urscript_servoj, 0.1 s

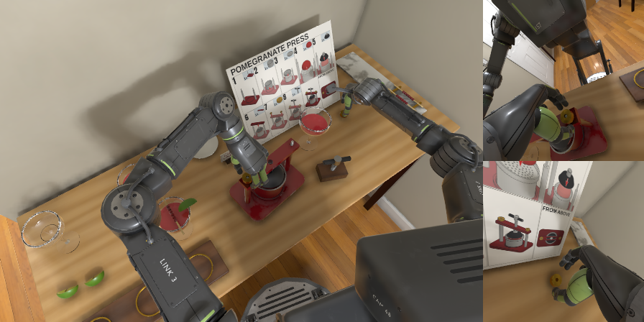R joints 64 41 -66 61 40 -62 57, 658 -391 52, 1 1 -100, 85 -52 0, 46, tips 15 16 124, 23 77 125, 6 78 126, -10 40 66, -21 39 59. L joints 96 23 -96 76 132 -93 -99, 441 69 193, 0 0 -100, 87 49 0, 39, tips 15 -19 125, 24 -74 126, 7 -74 126, -10 -40 66, -21 -39 59. Torso joints 457. Base. Camera 96 190 915, 48 -15 -87, -33 -94 -2
servoj([1.1252, 0.7145, -1.1505, 1.0603, 0.6989, -1.0895, 0.9866]) # right
rq_move(133) # right
set_thumb([0.015, 0.016, 0.124]) # right
set_index([0.023, 0.077, 0.125]) # right
set_middle([0.006, 0.078, 0.126]) # right
set_ring([-0.010, 0.040, 0.066]) # right
set_little([-0.021, 0.039, 0.059]) # right
servoj([1.6700, 0.4081, -1.6832, 1.3189, 2.3117, -1.6196, -1.7272]) # left
rq_move(151) # left
set_thumb([0.015, -0.019, 0.125]) # left
set_index([0.024, -0.074, 0.126]) # left
set_middle([0.007, -0.074, 0.126]) # left
set_ring([-0.010, -0.040, 0.066]) # left
set_little([-0.021, -0.039, 0.059]) # left
set_torso([0.457])
set_base([0.000, 0.000, 0.0000])

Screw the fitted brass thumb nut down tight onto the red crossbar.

servoj([1.1255, 0.7159, -1.1501, 1.0618, 0.6999, -1.0900, 0.9861]) # right
set_middle([0.007, 0.078, 0.126]) # right
set_little([-0.021, 0.039, 0.058]) # right
servoj([1.7093, 0.5694, -1.7217, 1.5122, 2.3175, -1.2934, -1.3240]) # left
rq_move(150) # left
set_ring([-0.010, -0.041, 0.066]) # left
set_base([0.000, 0.000, 0.0001])
